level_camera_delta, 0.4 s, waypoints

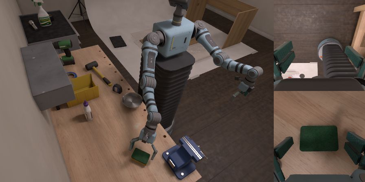R 82 957 427, -25 82 -51, -90 0 44, 120. L 756 866 812, 0 100 0, -86 0 -51, 120. Camera 997, 4 72 69, 100 -6 0

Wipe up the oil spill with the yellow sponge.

R499509497499499500463 L500500500
